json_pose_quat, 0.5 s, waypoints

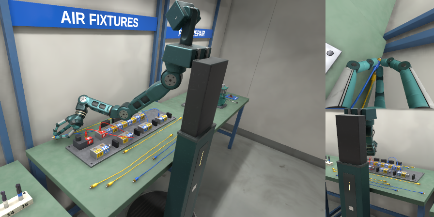R 538 399 56, 29 78 -56, 91 -4 41, 10, tips 0 -14 152, 9 5 150, -13 8 152. Base. Camera -463 875 730, 50 -76 -41, -80 -59 12
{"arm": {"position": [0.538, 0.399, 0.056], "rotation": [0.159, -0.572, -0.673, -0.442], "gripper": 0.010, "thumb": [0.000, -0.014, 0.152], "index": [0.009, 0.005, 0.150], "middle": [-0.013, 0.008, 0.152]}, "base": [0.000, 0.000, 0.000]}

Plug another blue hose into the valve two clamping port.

{"arm": {"position": [0.551, 0.411, 0.096], "rotation": [0.139, -0.584, -0.673, -0.431], "gripper": 0.000, "thumb": [0.000, -0.012, 0.151], "index": [0.010, 0.005, 0.150], "middle": [-0.009, 0.005, 0.150]}}
